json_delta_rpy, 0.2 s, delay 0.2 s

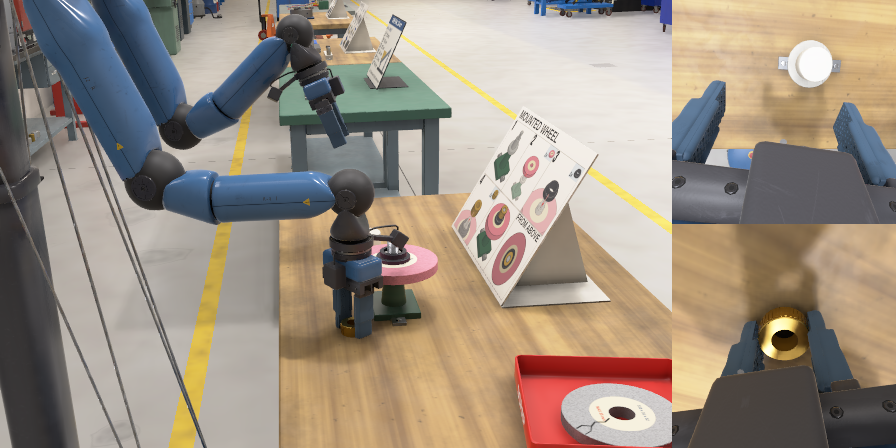R 526 -337 14, -1 0 -100, -57 82 0, 40. L 540 92 230, 36 -10 -93, -12 -99 6, 94. Base. Camera 444 -1521 597, 5 94 -33, 100 -6 -3

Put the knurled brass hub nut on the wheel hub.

{"right": {"position": {"x": 0.0, "y": -0.2, "z": 7.1}, "grip": 0.00}}
